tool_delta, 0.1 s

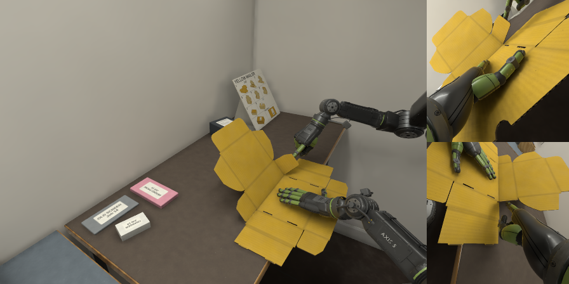R 360 565 920, -2 99 11, -87 4 -49, 0, tips 26 84 88, 27 147 93, 5 40 64, -10 37 59, -21 38 54. L 287 642 659, -20 95 25, 60 32 -73, 75, tips 108 -60 60, 25 -145 95, 3 -157 98, -19 -146 96, -38 -124 85. Base. Camera 1396, -2 46 89, 100 4 0

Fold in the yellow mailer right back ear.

R530516486502501513500t500499500i502504493m500500500r500499501l501500500 L499506507495500500499t501501499i496506507m503495492r498509510l500500500 B500500500
